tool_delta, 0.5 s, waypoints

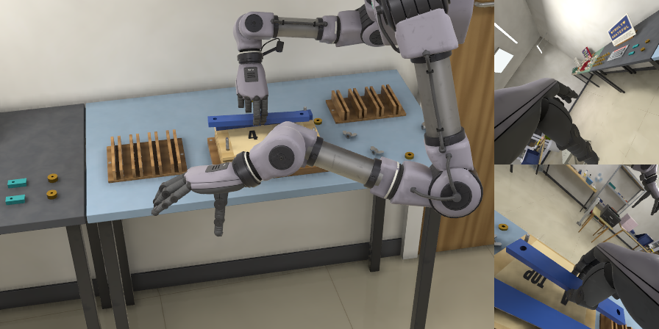R -4 1128 1757, -3 100 2, 11 3 -99, 22, tips 14 28 124, 22 65 126, 5 65 125, -12 42 56, -28 39 51. L -133 954 1148, -41 89 -22, 90 36 -23, 96, tips 15 12 123, 26 -105 124, 5 -106 125, -16 -106 122, -40 -102 103. Base. Camera 1264, -2 59 81, 100 3 0

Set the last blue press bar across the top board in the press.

R524547485497503494485t505533486i498481493m500482492r500499500l500500500 L501500500500500500500 B500500500
